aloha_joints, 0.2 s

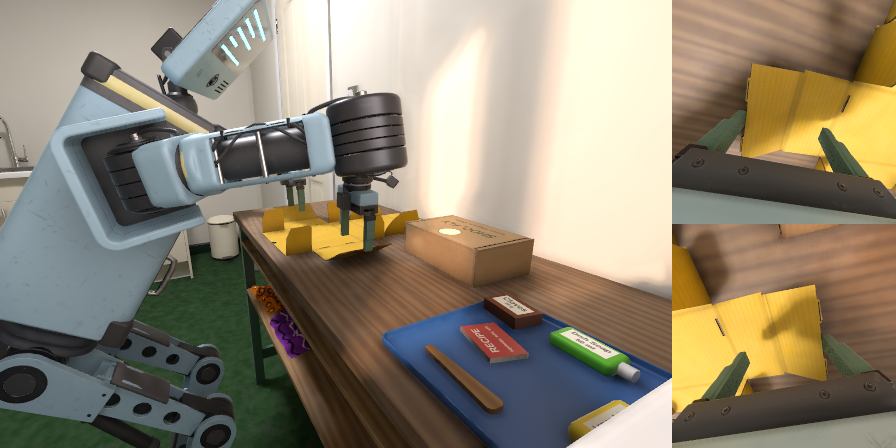R joints 135 42 -101 112 99 -80 68, 482 -166 52, -1 7 -100, 1 -100 -7, 102. L joints 126 56 -89 114 94 -88 58, 479 254 53, 1 -7 -100, 1 -100 7, 102. Torso joints 307. Base. Camera 111 -840 297, 41 87 -26, 90 -43 -3
[2.197, 0.985, -1.562, 1.995, 1.637, -1.539, 1.017, 0.92, 2.359, 0.733, -1.767, 1.947, 1.722, -1.403, 1.180, 0.92, 0.307, 0.000, 0.000, 0.000]

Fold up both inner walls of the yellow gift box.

[2.220, 0.918, -1.530, 1.990, 1.678, -1.557, 1.074, 0.91, 2.376, 0.662, -1.727, 1.918, 1.763, -1.418, 1.224, 0.90, 0.307, 0.000, 0.000, 0.000]
